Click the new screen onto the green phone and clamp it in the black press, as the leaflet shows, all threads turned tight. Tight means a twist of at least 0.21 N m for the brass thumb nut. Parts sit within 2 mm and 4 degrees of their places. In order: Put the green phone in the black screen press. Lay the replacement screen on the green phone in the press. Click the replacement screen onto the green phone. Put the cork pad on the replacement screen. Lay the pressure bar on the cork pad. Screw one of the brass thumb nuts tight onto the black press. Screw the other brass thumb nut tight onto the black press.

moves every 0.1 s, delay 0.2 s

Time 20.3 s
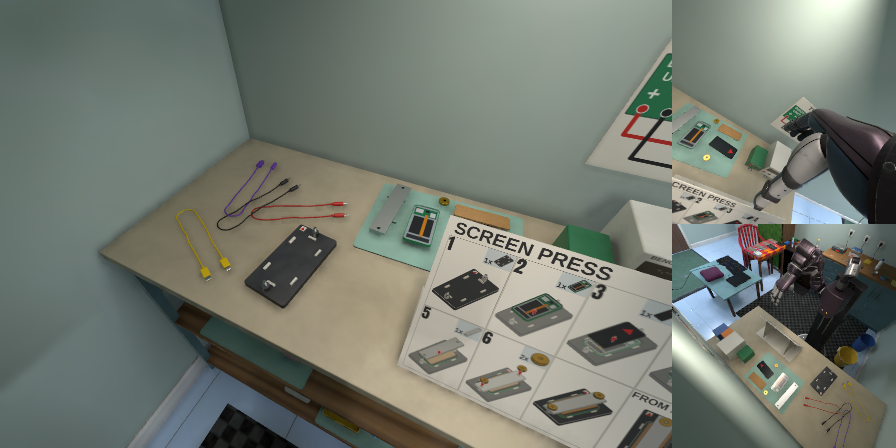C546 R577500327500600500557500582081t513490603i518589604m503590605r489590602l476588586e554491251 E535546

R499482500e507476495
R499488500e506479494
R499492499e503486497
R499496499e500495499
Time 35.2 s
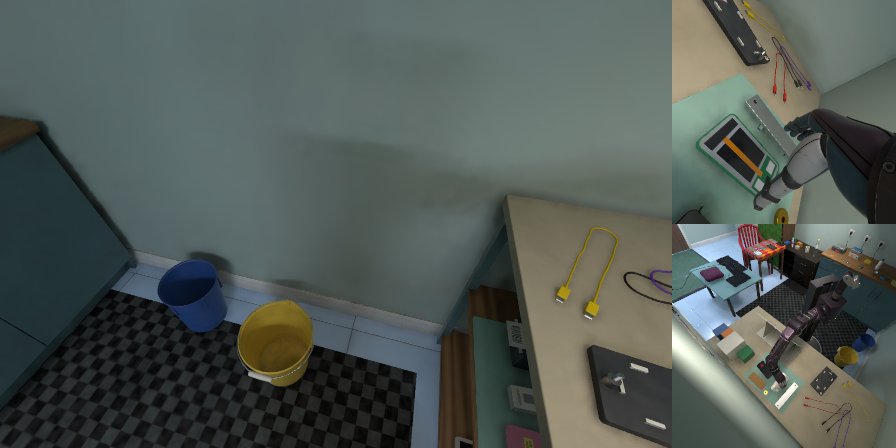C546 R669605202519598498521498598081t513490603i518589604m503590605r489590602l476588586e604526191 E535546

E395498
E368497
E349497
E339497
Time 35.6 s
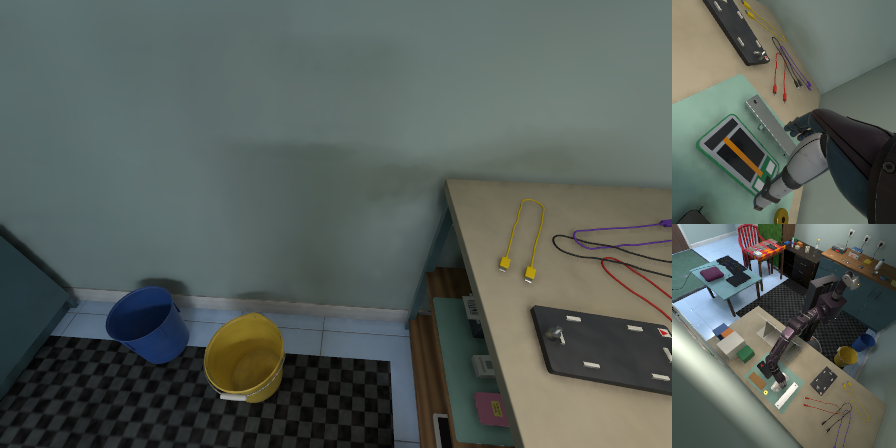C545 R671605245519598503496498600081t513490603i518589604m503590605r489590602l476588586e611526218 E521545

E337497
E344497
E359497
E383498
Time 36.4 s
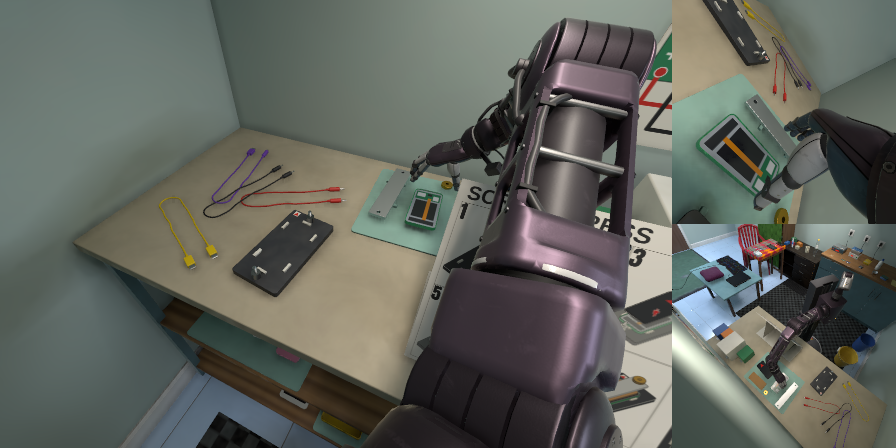C544 R548605395505598519406498533081t513490603i518589604m503590605r489590602l476588586e551527329 E452544

hold
hold
hold
hold
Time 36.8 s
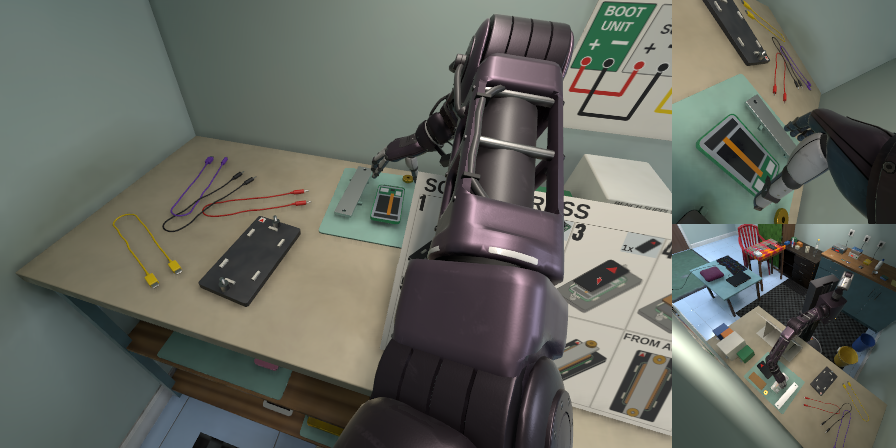C544 R533605398503598519403498525081t513490603i518589604m503590605r489590602l476588586e542527333 E447544

hold
Rr500499500
Ri501500500r500485501l500495502
Ri502500500m501500500r500459492l502472506
Rm502500500r502447467l506450491
Rr502461457l506451467
Rr502482465l502472461
Rr501497484l501493472
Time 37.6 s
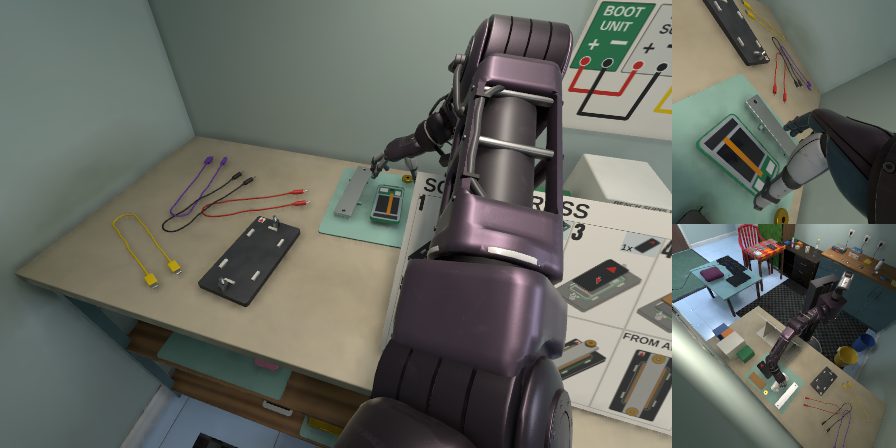C544 R533605398503598519403498525081t513490603i519589604m504590605r490551594l479561591e542527333 E447544

Rr500499494l501501490
Rr500500495l501500496
hold
Rr500500498
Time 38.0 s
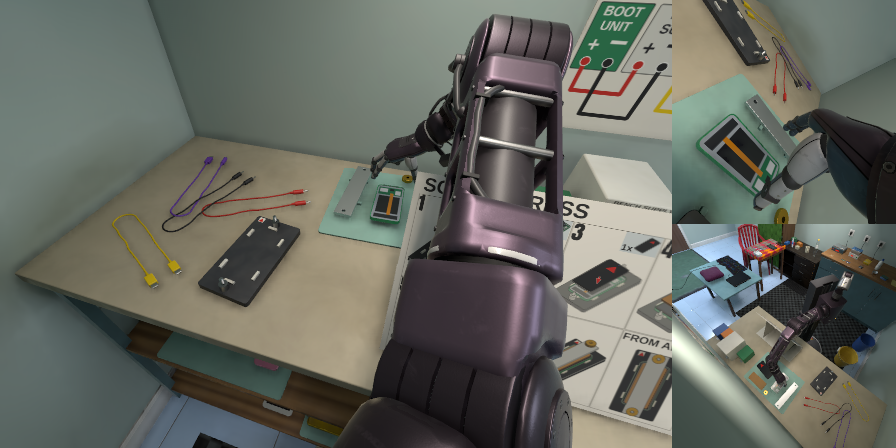C544 R533605398503598519403498525081t513489603i520589604m505590605r492533559l482533552e542527333 E447544

hold
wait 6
R497512500497500501500t500502501i500497501m500498500
R494524501495500502500t500505502i500495502m500497501
R493531501493500503500t500520504i500488503m500490501r500501498l500501498
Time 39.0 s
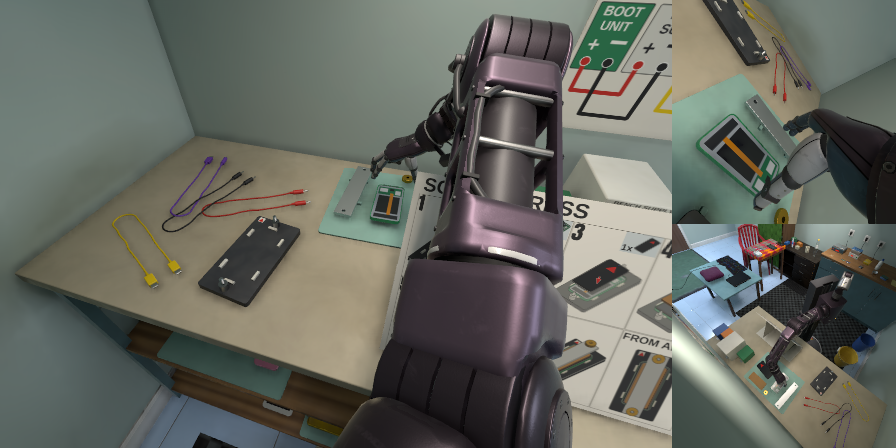C544 R533605398503598519403498525081t513489603i520589604m505590605r492533556l482533550e542527333 E447544

R493529501494500503500t500505501i500496501m500497500r500501500l500501500
R496518500t500519503i500490502m500489500r500501498l500500499
R498508499t500492498i500508498m500503499r500500501l500500501
Rt500492498
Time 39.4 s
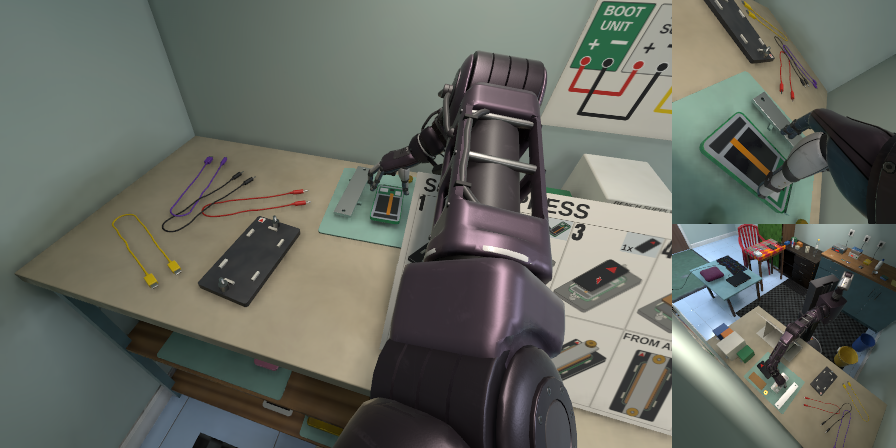C544 R531615399500599511403497525066t513501606i519578607m505583606r492534555l482533549e542537336 E447544

hold
hold
hold
hold
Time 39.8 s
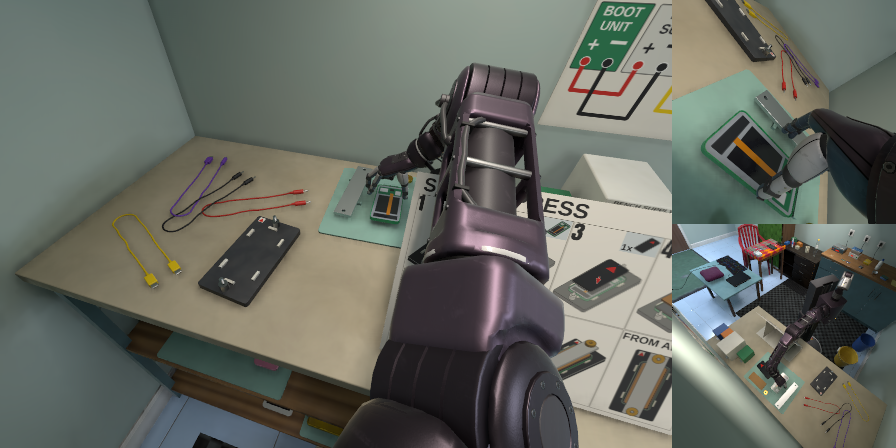C544 R530617399499599510403497525077t513495605i519585606m505585605r492534556l482533550e542539337 E447544

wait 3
R502508498499499499500
R503515497
R503519498499499499500
R501515499500500499500
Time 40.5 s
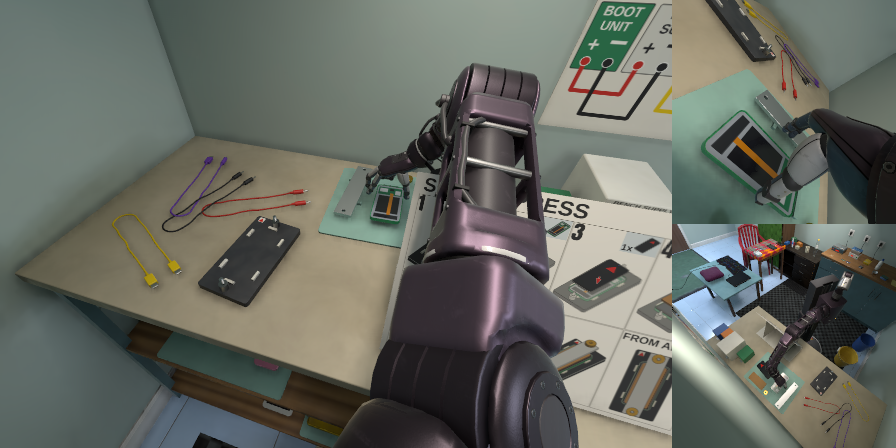C544 R530618399499599510403497524080t513493604i520586605m505585605r492534556l482533550e542539337 E447544

R500509499
hold
R499501499
hold
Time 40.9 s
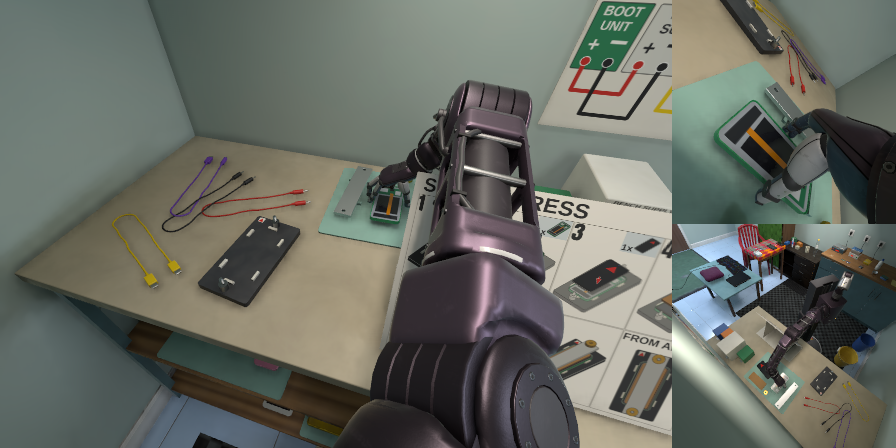C544 R531624398501600509403499524080t513493604i520586605m505585605r492534556l482533550e543544338 E447544

hold
Rt500512500i500490500m500488500
hold
Ri500491499
Rt500504501i500503500m500499500
Rt500510501i500500501m500496500r500500498l500500499
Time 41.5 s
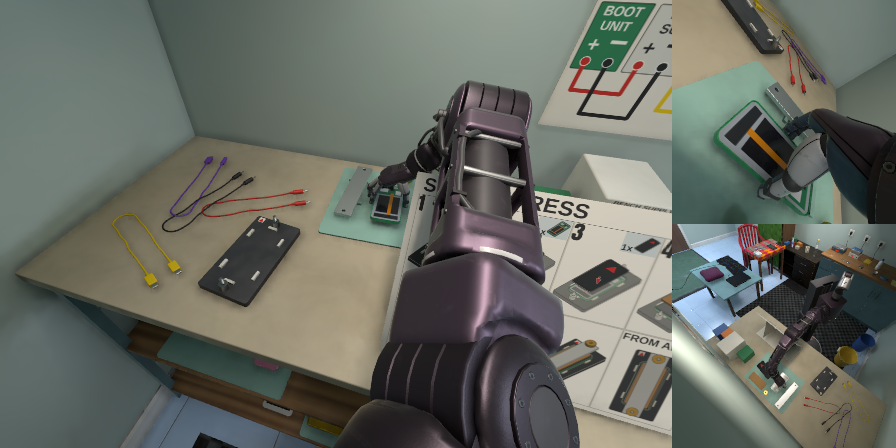C544 R531624398501600509403499524068t513498604i519579606m505579605r492534556l482533550e543544338 E447544

Rt500518501i500495502m500492500l501500498
Rt500519501i500493502m500490500r500500497
Rt500519500i500491501m500488499l501500498
Rr500500498l500500498
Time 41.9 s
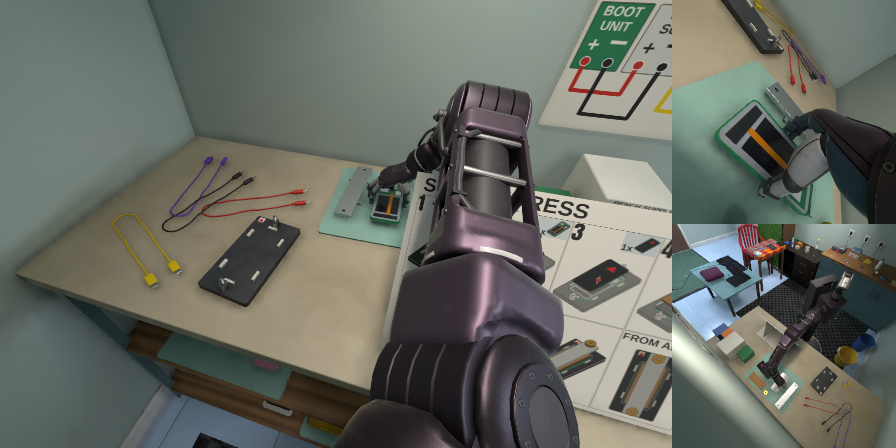C544 R531624398501600509403499524068t513500605i520581606m505580605r492534554l482533549e543544338 E447544

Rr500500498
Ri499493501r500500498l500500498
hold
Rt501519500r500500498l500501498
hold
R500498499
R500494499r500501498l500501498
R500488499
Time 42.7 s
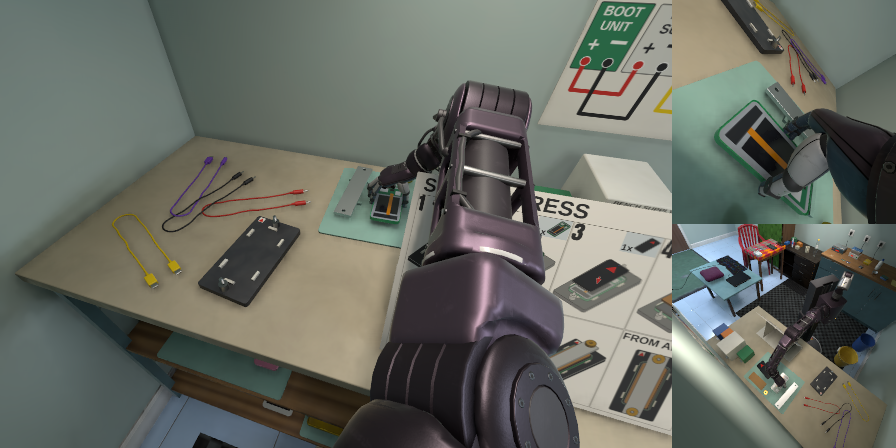C544 R531624398501600509403499524067t513500605i519580606m505580605r492534550l482534545e543544338 E447544

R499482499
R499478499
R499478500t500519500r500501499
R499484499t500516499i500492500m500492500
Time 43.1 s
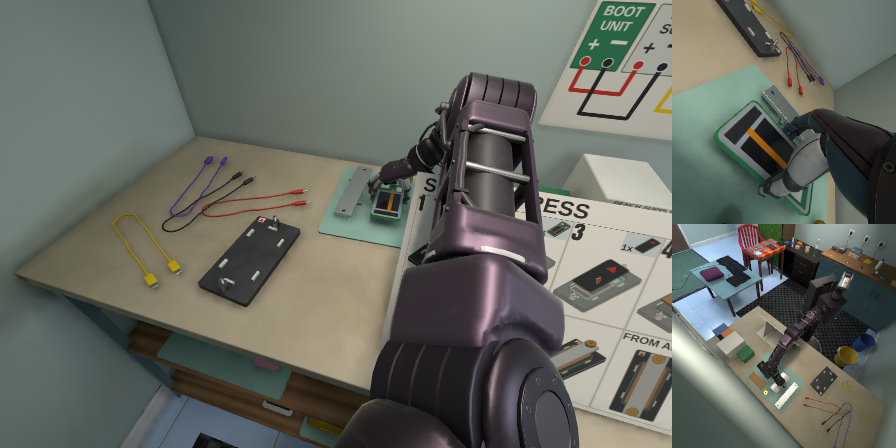C544 R532620398501600509403499524067t513500605i519580606m505580605r492535548l482535543e543541337 E447544

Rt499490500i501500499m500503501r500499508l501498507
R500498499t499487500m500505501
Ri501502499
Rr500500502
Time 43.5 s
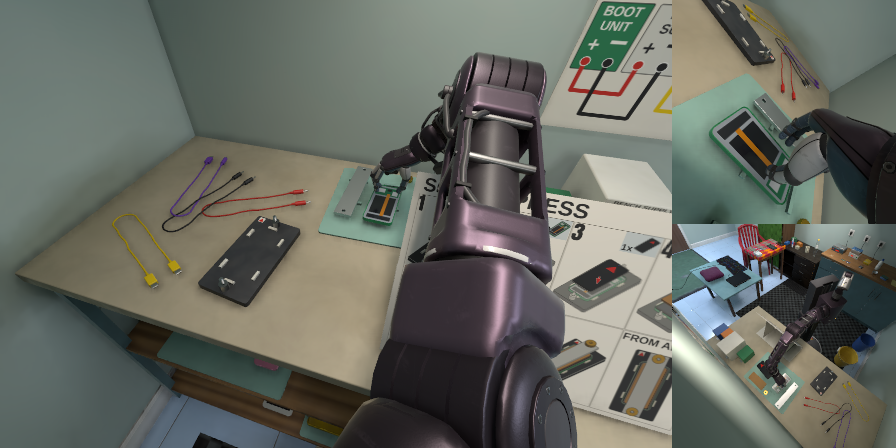C544 R531613398501600509403498524039t513518605i519571607m505568605r492535548l482535544e542536336 E447544

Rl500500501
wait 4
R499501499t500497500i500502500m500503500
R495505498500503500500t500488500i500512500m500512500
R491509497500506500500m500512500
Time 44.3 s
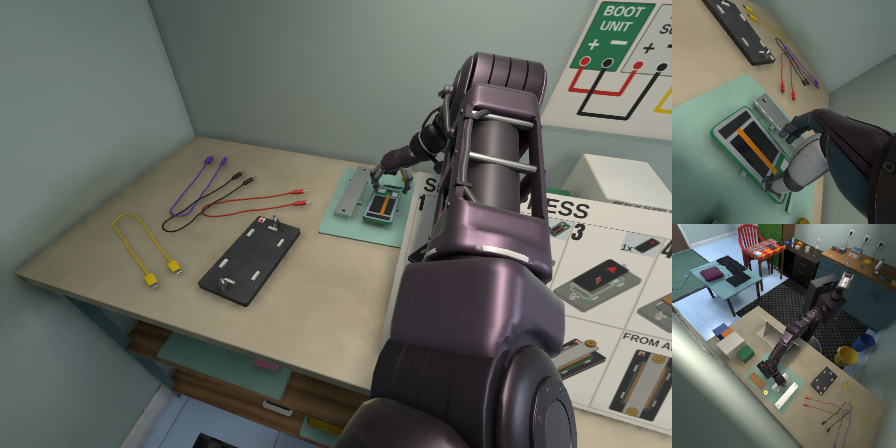C544 R532613398501600509403499524055t512506605i520573606m505573605r492534555l482533550e542536336 E447544

R490512497500507499500
R492512498500506499500
R495509498
hold
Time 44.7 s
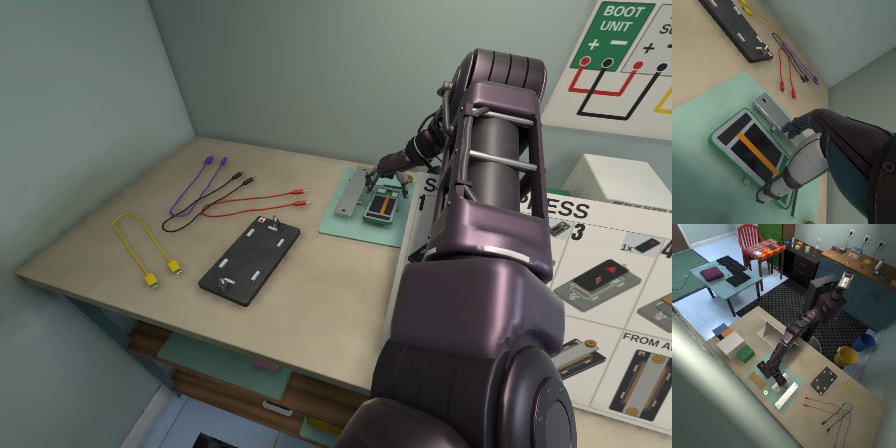C544 R529616397502600509405499530078t512494605i520585606m505585605r492534555l482533550e542535336 E447544

hold
hold
hold
hold
hold
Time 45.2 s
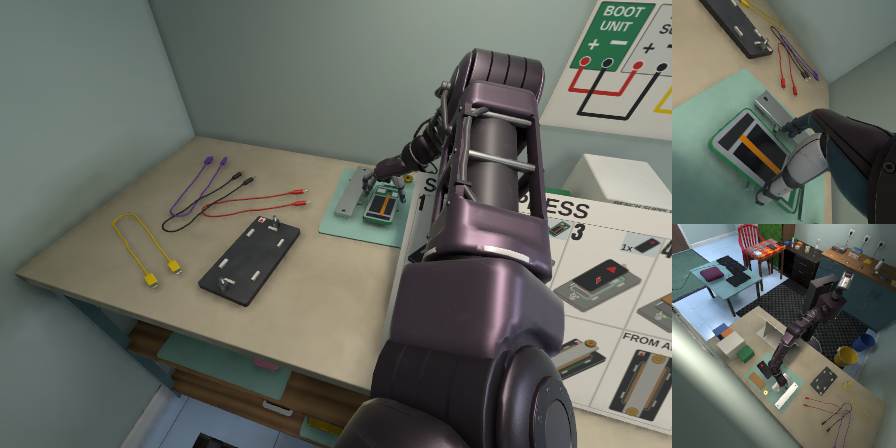C544 R528618397502600509405499532079t512494604i520585606m505585605r492534555l482533550e541535336 E447544

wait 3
R500506500
R500512500
R500515500
R500513500
R499508499500500501500
hold
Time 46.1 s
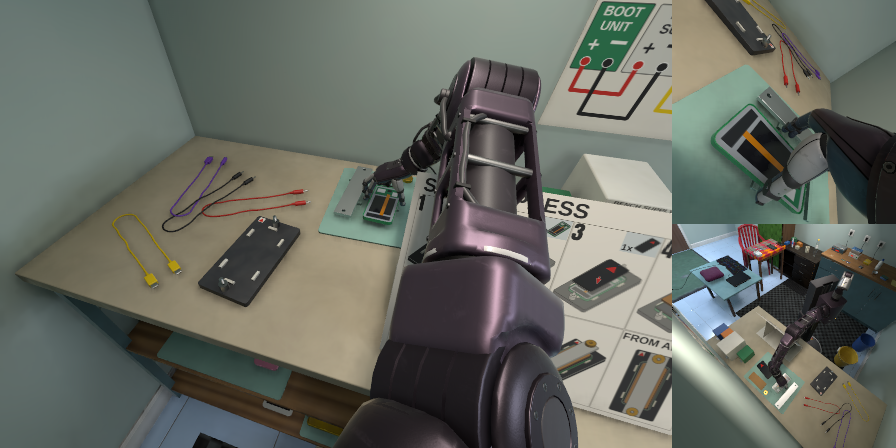C544 R528622397502600509405499532079t512494604i520585606m505585605r492534555l482533550e542538337 E447544

R500501499500500500500
hold
hold
Rt500512500i500490500m500489500
Rm500488500
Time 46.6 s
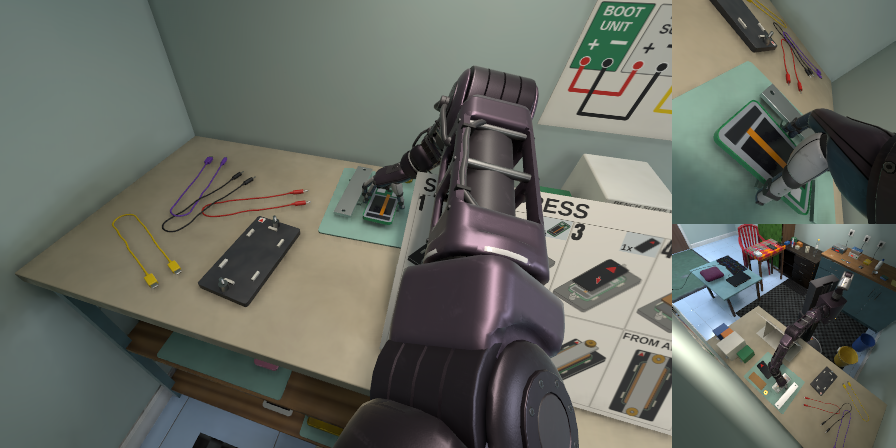C544 R528623397502600509405499532079t512494604i520585606m505585605r492534555l482533550e542540337 E447544

Ri500491499
Rt501503501i500504500m500502500
Rt501511502i499501501m500499500r500500498l500500498
Rt501518502i499496502m500495500
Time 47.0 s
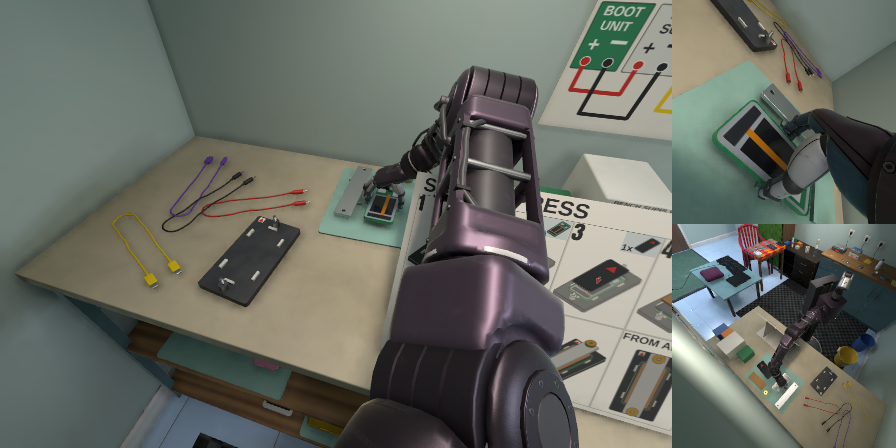C544 R528624397502600509405499532068t512498604i520579605m505579605r492534555l482533550e542540337 E447544

Rm500492500r500500497
Rt500516500i500491501m500489499l501500498
Rr500500498
Ri500492501r500500498l501500498
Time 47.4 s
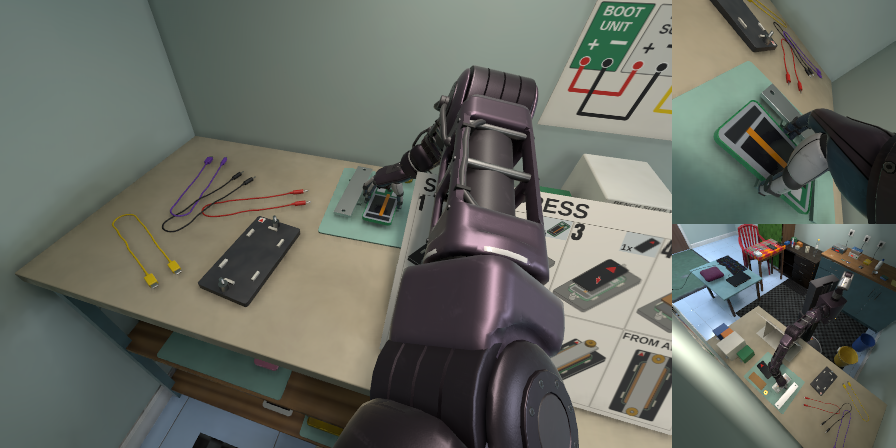C544 R528623397502600509405499532068t513501605i520581606m505581605r492534553l482533548e542540337 E447544

Rt500517500m500491500r500500498l500500498
hold
Ri499494501r500500498l500500498
hold
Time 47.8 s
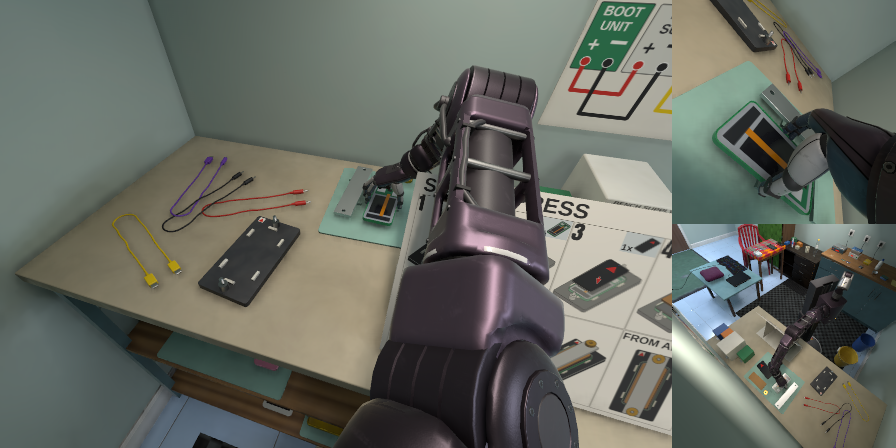C544 R528623397502600509405499532067t513500605i520580606m506580605r492533551l483533546e542540337 E447544

R499498499
R499494499i500493501r499501499l500501499
R499488500
R499482500
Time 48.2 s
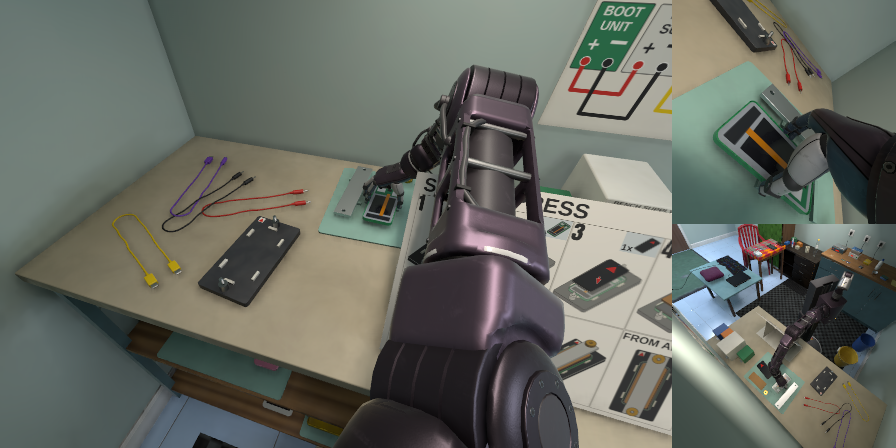C544 R528623397502600509405499532067t512501605i520581606m506580605r492533549l483533544e542540337 E447544

R499478499
R499478499m499490500r500501499l500501499
R500484499
R500492499
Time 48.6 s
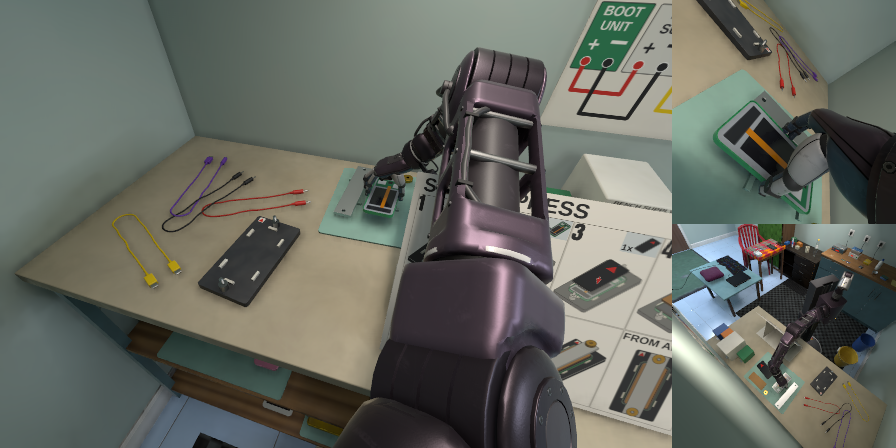C544 R528616397502600509405499532067t512501605i520581606m506580605r491534548l482534544e542535336 E447544

hold
hold
hold
R487498493
R474496486
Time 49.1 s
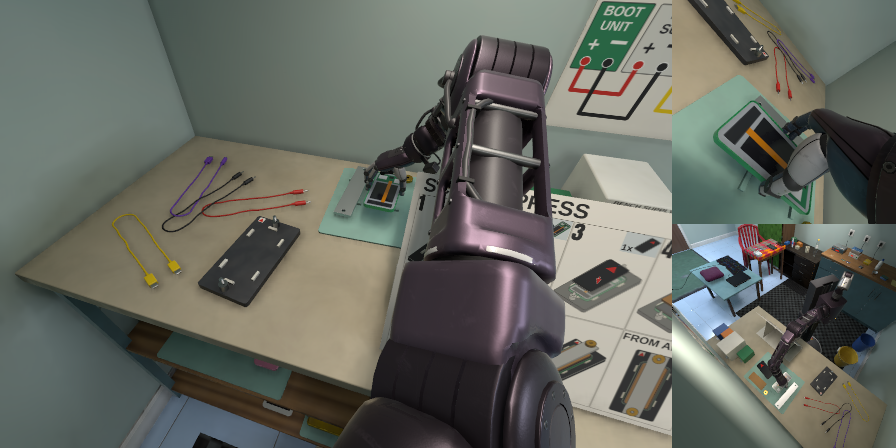C544 R528613397502600509405499532067t512501605i520581606m505580605r492535547l482535543e541532335 E447544

R460494478501501500500e487471492
R454493474501502500500e486470491
R450493472501502500500e486472490
R449493472502501500500e489476490
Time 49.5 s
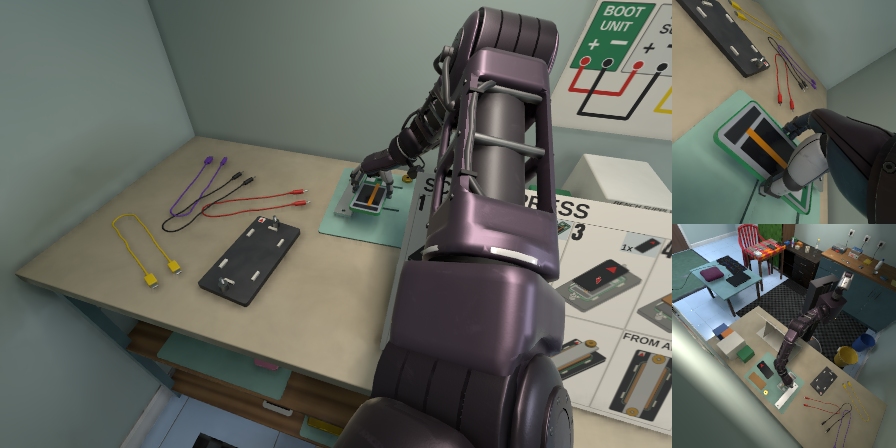C544 R518612392502600509406499533067t512501605i520581606m505580605r492535547l482535543e539526334 E447544

R449494471e491481491
R449494471501501500500
R449496471501501500500
R448498472501501500500
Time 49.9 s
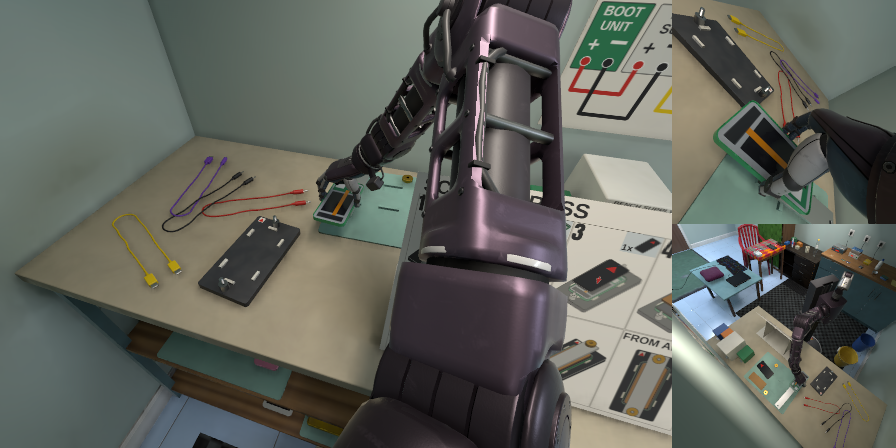C544 R498609381503599511406499535067t512501605i520581606m505580605r492535547l482535543e534516330 E447544

R448500471501501500500
R449501471501501500500
R449501471501501500500t499516501m500490500r500501499
R450501472502501500500
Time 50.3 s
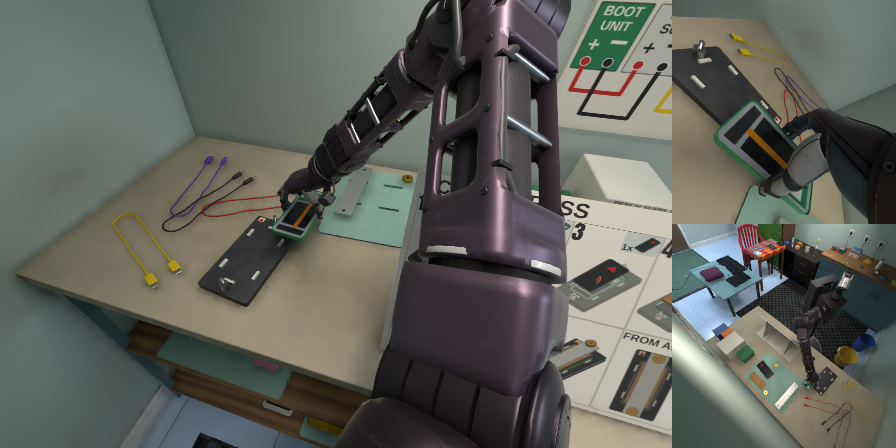C544 R478608370504599513407499537067t512501605i520581606m505580605r492535547l482535543e534515330 E447544

R451502473502502500500
R455504475
R469511483
R484517491
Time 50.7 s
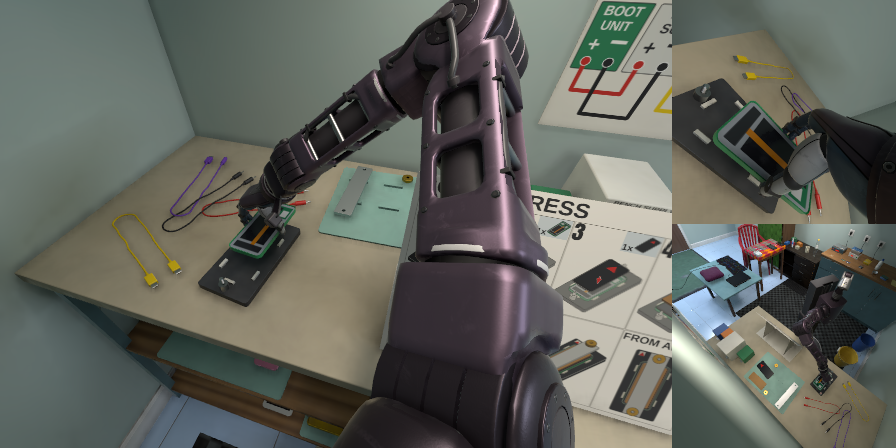C544 R460609360505599515408499539067t512500605i520580606m505580606r492536547l482535543e532524334 E447544

R496515497
hold
hold
hold
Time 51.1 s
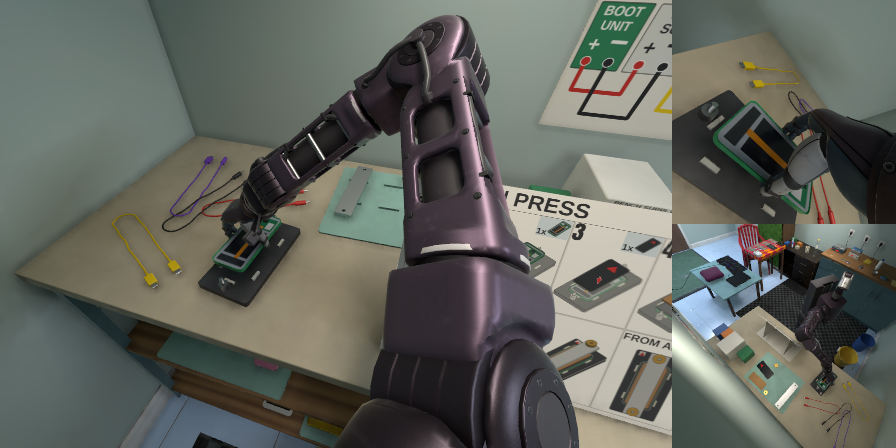C544 R454614356504599515408498539067t512500605i520580606m505580606r492536547l482535543e526529337 E447544

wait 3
Rt501517500
hold
R500504499
R500512497500501499500
R500517496500502499500
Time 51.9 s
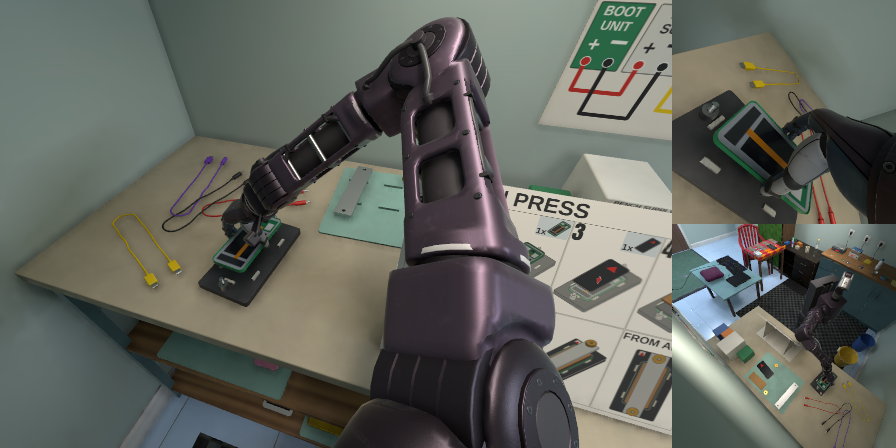C544 R454614356504599515408498539067t512501605i520580606m505580606r492536547l482535543e526530338 E447544

R500516496
R500513497
R500510498
R500507499
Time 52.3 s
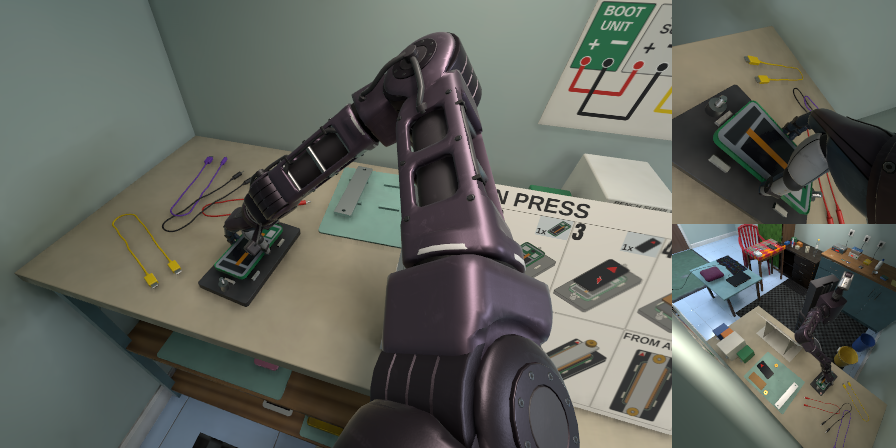C544 R454619356505599515408499540067t512501605i520580606m505580606r492536547l482535543e526534339 E447544

R500504499
R500503499500501500500
hold
hold
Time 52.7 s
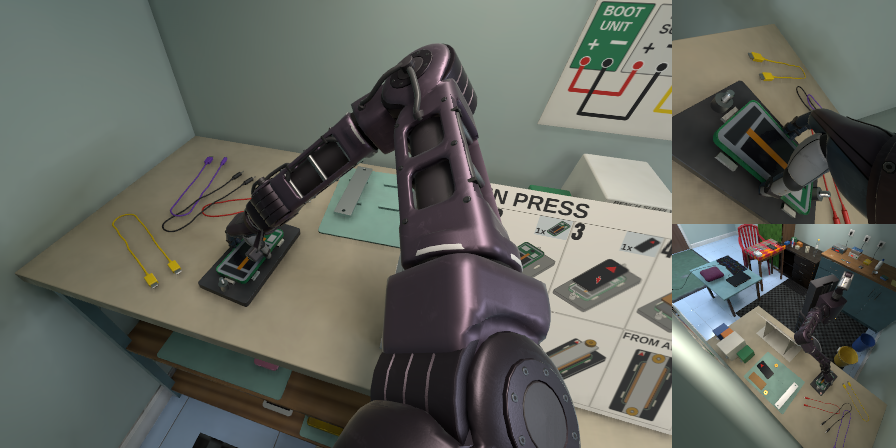C544 R454622356505599515408499540067t512500605i520580606m505580606r492536547l482535543e525536340 E447544

Rt501514501i499495501m500493500
Rt500505500i500498500m500497500
Rt500499500i500501500m500501500
Rt500497500i500503500m500503500
Ri500503500m500503500
hold
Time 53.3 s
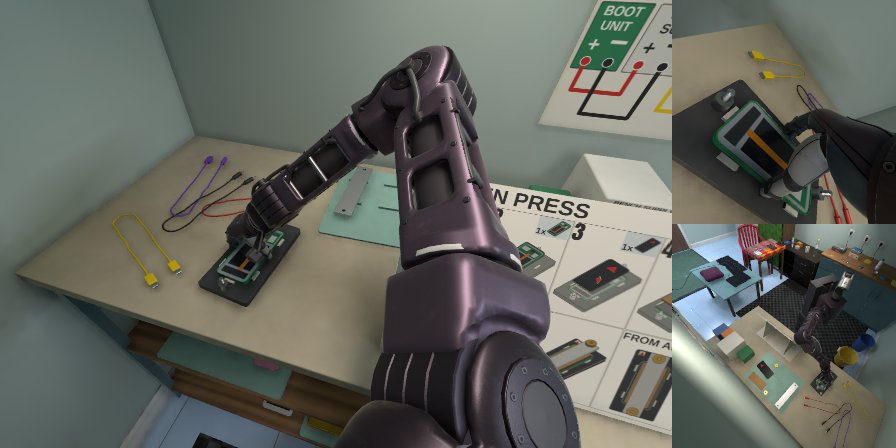C544 R454622355505599515409499541069t512499605i520581606m505581606r492536547l482535543e526537340 E447544

Rt500498500i500499500m500502500r500500501l500500501
Rt501497500i500500499m500502500r500500503l500499503
Ri500501500r500497504
Ri500503499r500498505l500498505
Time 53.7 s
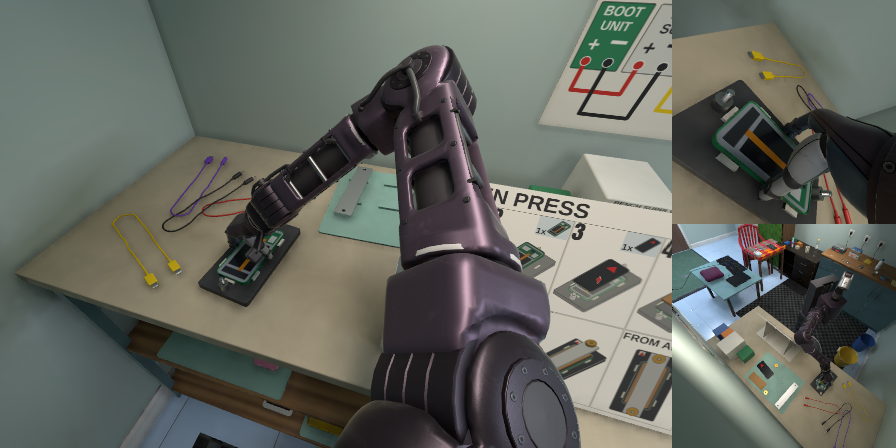C544 R454622355505599515409499541075t512496605i520583606m505584606r492536547l482535543e525537340 E447544

Rt500499500r500499502l500500503
Rt500499500r500500502
R501495501r500500502l500500501
R503484504500501500500r500499502
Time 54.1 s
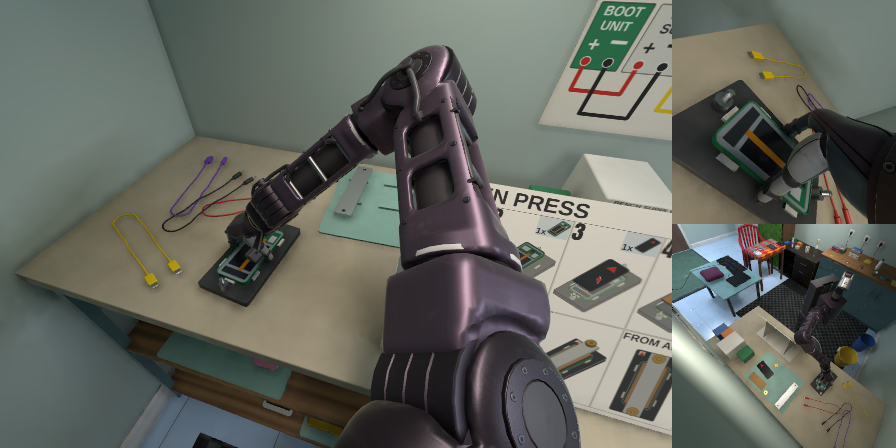C544 R454622355505599515409499541078t512494605i520583606m505585606r492534552l482534548e525537340 E447544

R510478513500505499500r500500502
R521481528499510498500l501500501e508478492
R530489542498514498500r500501502l501499502e507479492
R535493548497516497500l501500501e503482493
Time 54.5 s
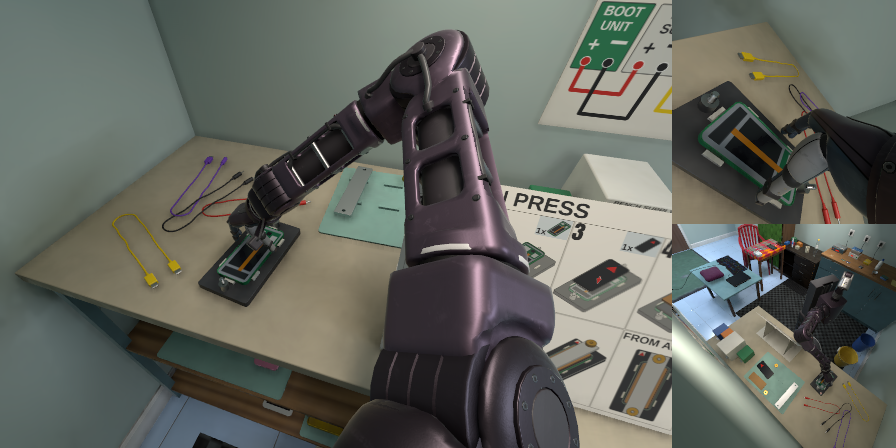C544 R457616359506599514410499545077t512493604i520582606m505585606r492533554l481533548e527533339 E447544

R536494549498517497500r500500501e497483494
R537494547498517497500e491483494
R539493545499517497500e493488496
R543494542499519498500e504497498
